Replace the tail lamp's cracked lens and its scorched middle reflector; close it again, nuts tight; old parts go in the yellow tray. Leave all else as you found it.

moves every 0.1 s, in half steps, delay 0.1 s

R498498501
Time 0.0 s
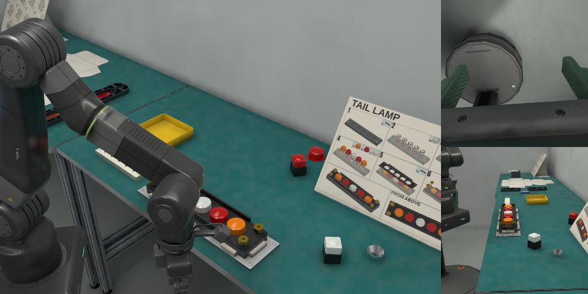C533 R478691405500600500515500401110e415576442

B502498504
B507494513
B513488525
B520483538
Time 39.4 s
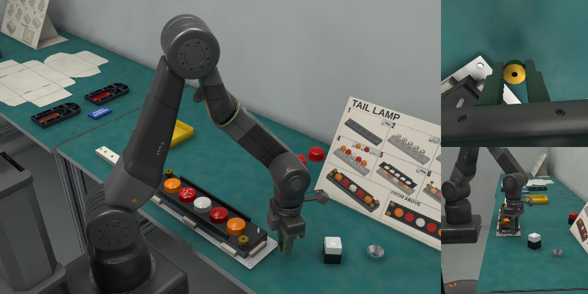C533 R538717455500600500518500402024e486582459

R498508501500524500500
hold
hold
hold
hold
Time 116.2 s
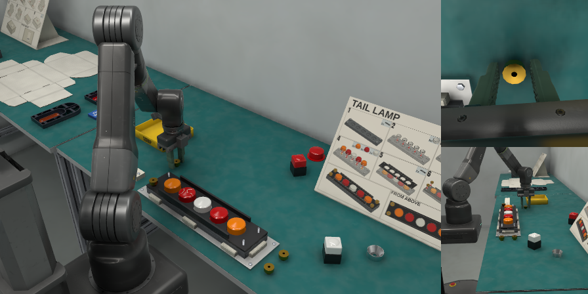C533 R461723559500600500563500578036e441589509

R499462496500506500504
R499452496500538500500
R498448494500574500500
R497446490500596500500
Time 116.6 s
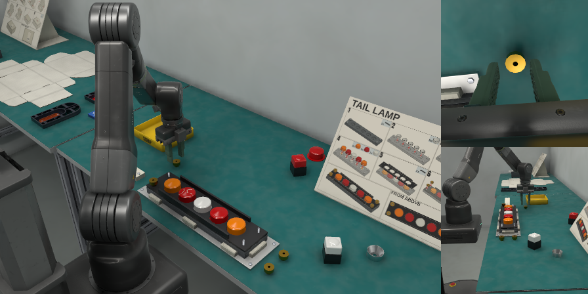C533 R460714559500600500582500558036e440584502

R496448485500606500500
R492452479500610500500
R491458474500612500500
R489464466500612500500
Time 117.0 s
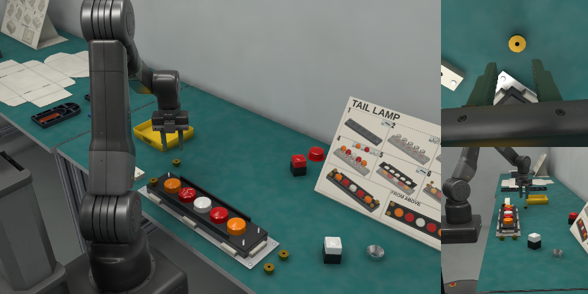C533 R459705556500600500600500492040e439580495

R487470462500612500500
R486476456499612502500
R484482450499612502500
R480490443500612500500
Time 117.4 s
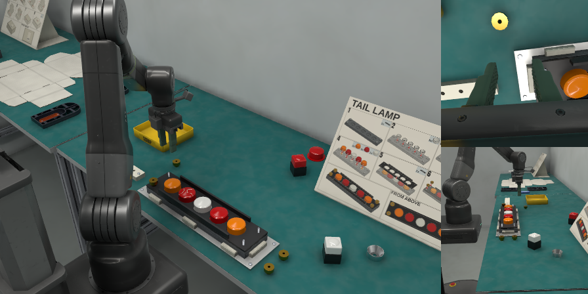C533 R456699547500600500561500421040e438576485

R477494440500612500500
R479498437500612500500
R479502439500612500500
R480506441500612500500
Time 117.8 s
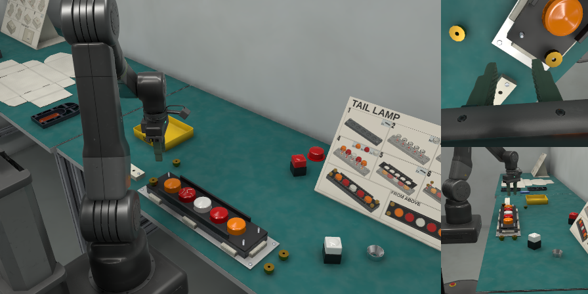C533 R451698533501600500472500404040e435572472

R481510445501610502500
R485514452501604502500
R488518464498596501500
R492520477498574501500
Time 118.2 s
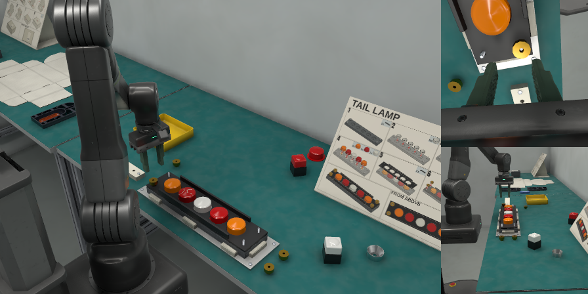C533 R448701524500600500418500443040e435570467

R497518488500548500500
R498512494500524500500
R499506498
hold
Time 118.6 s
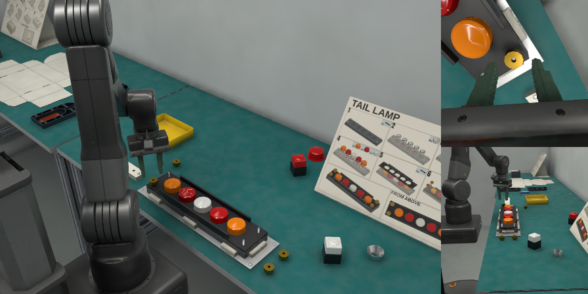C533 R447704521500600500404500471040e434571468

R502500499
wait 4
R500500500
hold
hold
R502500499
hold
hold
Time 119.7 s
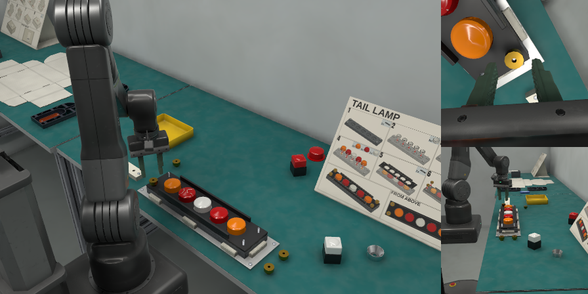C533 R447704522500600500404500471040e434571469

R500514500
R500528500
R502534499
R502532499
R502526499
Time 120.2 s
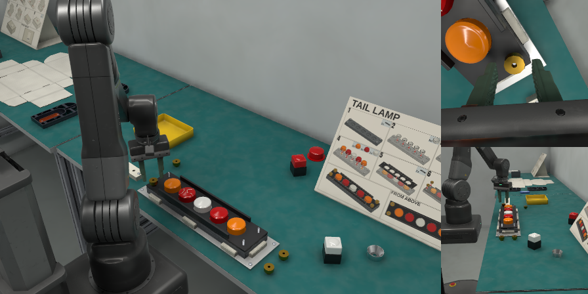C533 R447709522500600500404500471040e434572474

R500518500
R500510500
hold
hold
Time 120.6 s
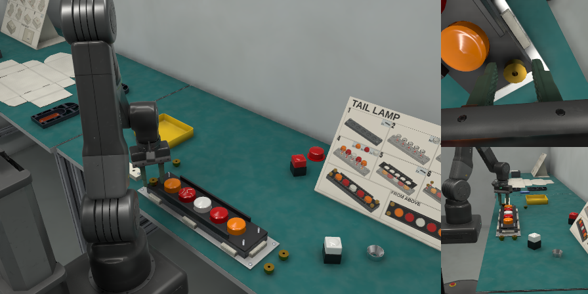C533 R447714522500600500404500471040e434574480

R501498498500502500460
hold
hold
hold
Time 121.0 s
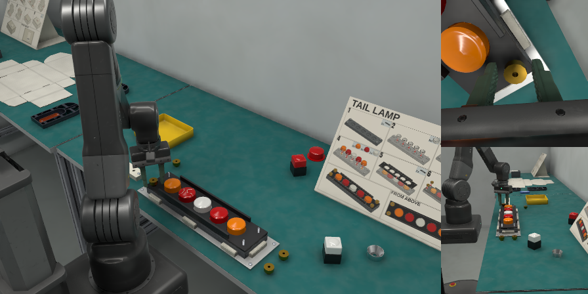C533 R447714522500600500404500472040e434574480

hold
hold
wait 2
R500500500500454500500
R500498500500406500500
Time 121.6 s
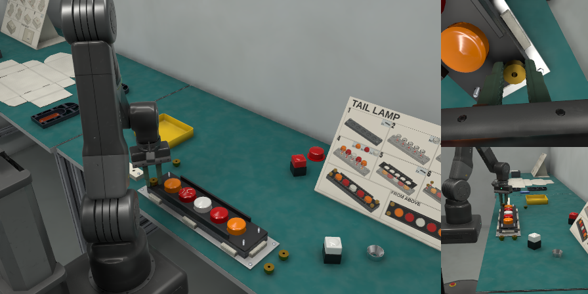C533 R447714522500600500404500472024e434574480

R500498500500388500500
R500498500501388502500
R500498500501388502500
R500498500500388500500
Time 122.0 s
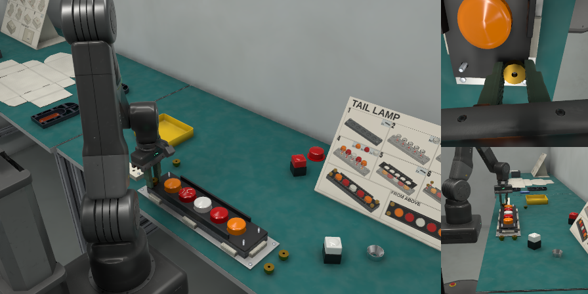C533 R447714522500600500449500414024e434574480

R500498500500388500500
R499498498500388500500
R499498498500388500500
R499498498500388500500
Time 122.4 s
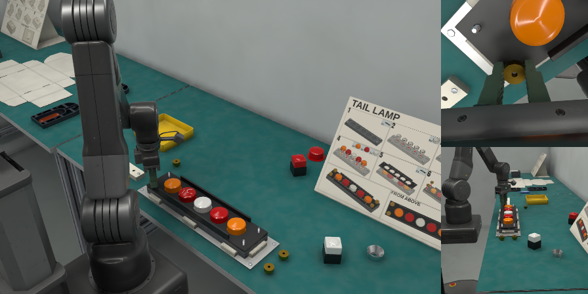C533 R447714522500600500529500404024e434574480

R500498500500388500500
R499498498500388500500
R499498498500388500500
R499498498500388500500
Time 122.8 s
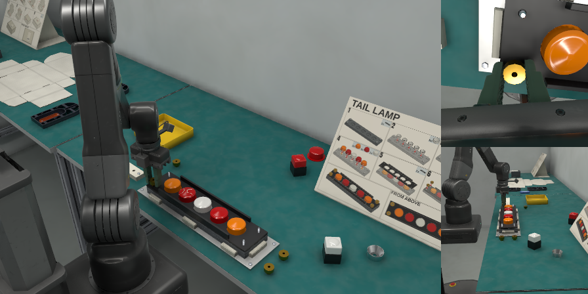C533 R447714522500600500594500467024e434574479

R500498500500388500500
R500498500500388500500
R500498500500388500500
R500498500500388500500
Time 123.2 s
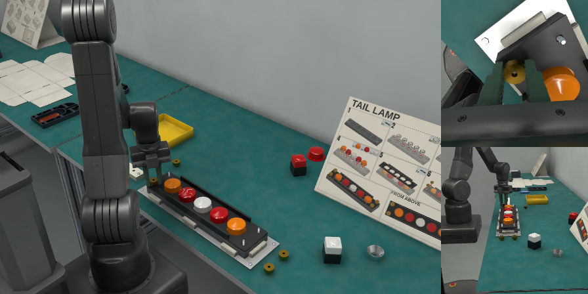C533 R447714522500600500593500538024e434574479

R502498499500388500500
R502498499500386500500
R499498498500386500500
R499498498500388500500
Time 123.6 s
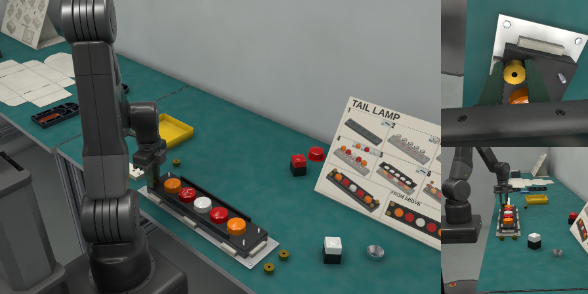C533 R447714522500600500534500594024e434574479

R500498500500388500500
R500498500500388500500
R500498500500388500500
R500498500500388500500
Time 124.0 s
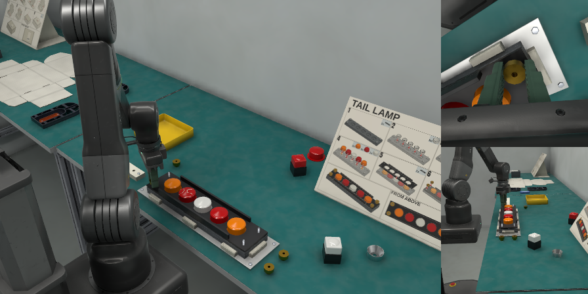C533 R447714522500600500453500588024e434574479

R500498500500388500500
R500498500500396500510
R500498500500434500509
R500500500500474500500
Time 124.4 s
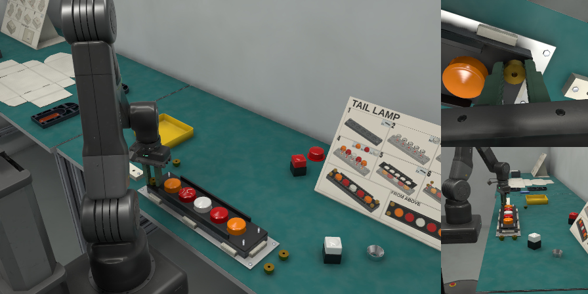C533 R447714522500600500404500527024e434574479

hold
R501500498500508500500
R501498498500548500500
R501498498500590500500
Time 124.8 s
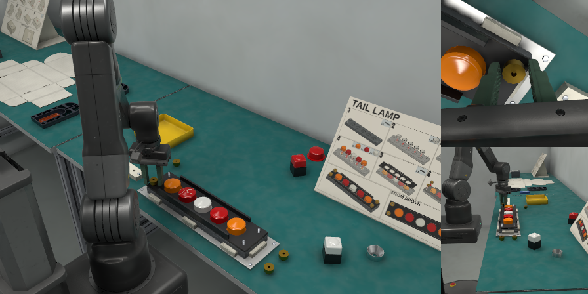C533 R447714522500600500402500518033e434574480

R499500498500608500500
R499500498500612500500
R500500500500612500500
R502500499500612500500
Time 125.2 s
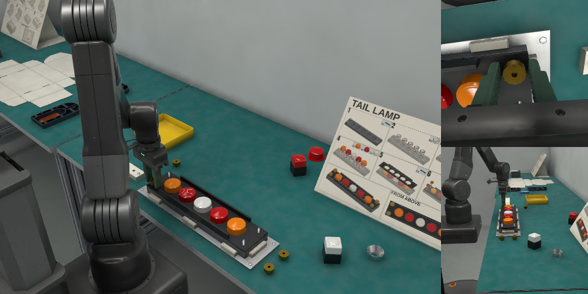C533 R447714522500600500447500585033e434574479

R502500499500612500500
R499498498500612500500
R499498498500612500500
R499500498500614500500
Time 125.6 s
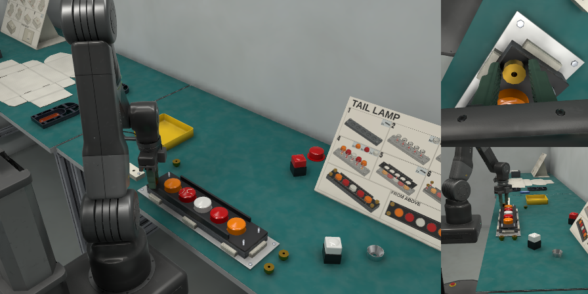C533 R447713522500600500527500596033e434574479

R502500499500614500500
R502500499500612500500
R500498500500612500500
R499500498500612500500
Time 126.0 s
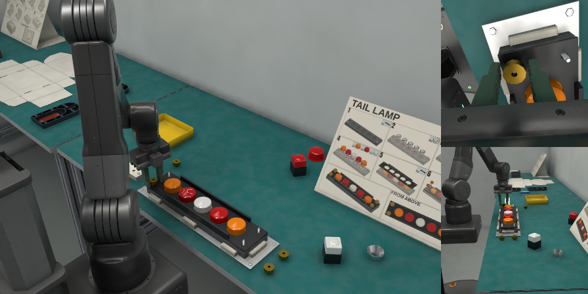C533 R447714522500600500590500544033e434574479

R499500498500612500500
R501500498501612502500
R502498499501612502500
R502498499500612500500
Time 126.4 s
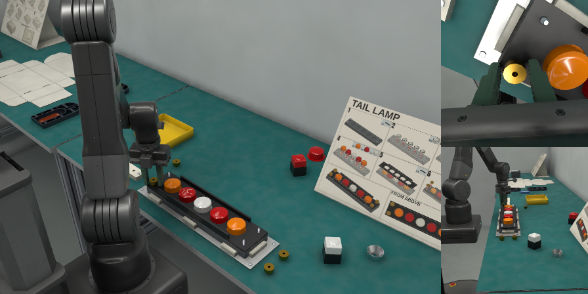C533 R447714522500600500596500473033e434574479

R500500500500612500500
R499500498500612500500
R499500498500614500500
R499498498500614500500
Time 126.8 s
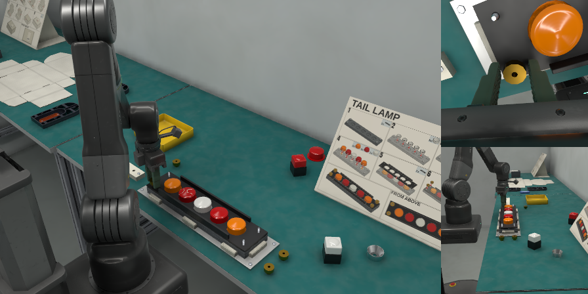C533 R447714522500600500535500406033e434574479

R500500500500612500500
R502500499501604502500
R502500499501566502500
R500498500500524500500
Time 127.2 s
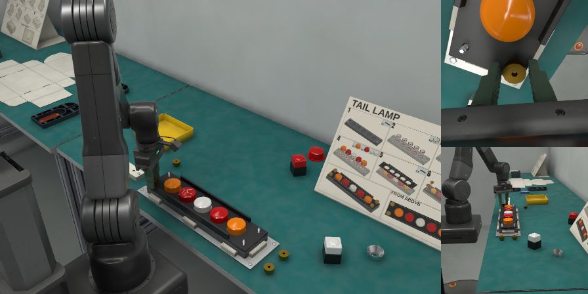C533 R447714522500600500465500406033e434574479

hold
R499500498500500500468
R501500498
hold
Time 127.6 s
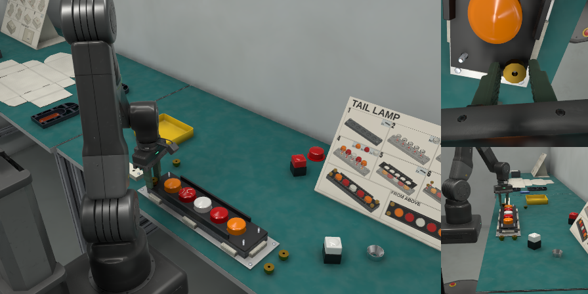C533 R447714522500600500455500411033e434574479

hold
hold
hold
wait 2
R500498500500454500500
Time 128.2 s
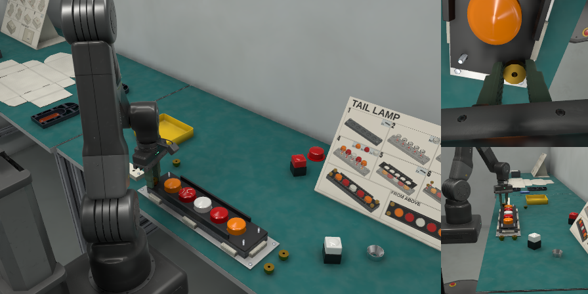C533 R447714522500600500455500411025e434574479

R500498500502406499500
R500498500502388499500
R500498500502388499500
R500498500502388499500
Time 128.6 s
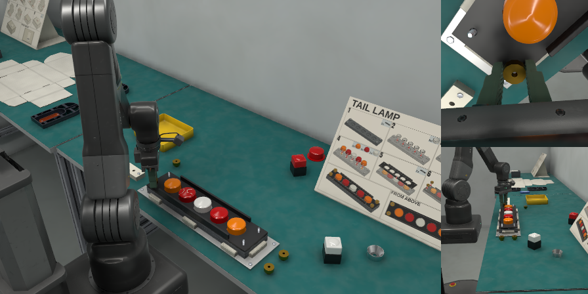C533 R447714522500600500518500402025e434574479

R500498500502388499500
R500498500502388499500
R499498498500388500500
R499498498500388500500
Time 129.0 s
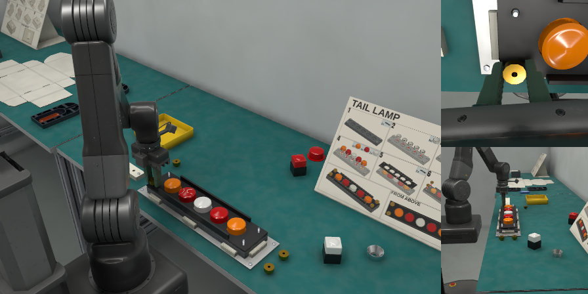C533 R447714522500600500585500447025e434574479

R499498498500386500500
R500498500500386500500
R500498500500388500500
R500498500500388500500
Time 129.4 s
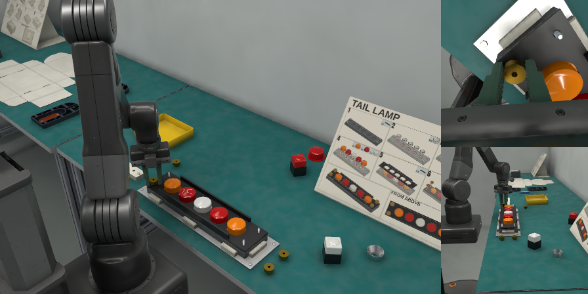C533 R447713522500600500596500528025e434574479

R500498500500388500500
R500498500500388500500
R500498500500388500500
R500498500500386500500
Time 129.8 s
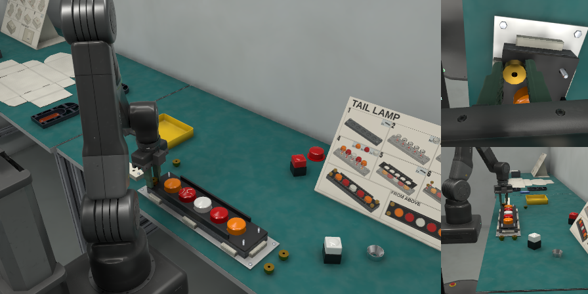C533 R447713522500600500544500590025e434574479

R500498500500386500500
R500498500500388500500
R500498500500388500500
R500498500500388500500
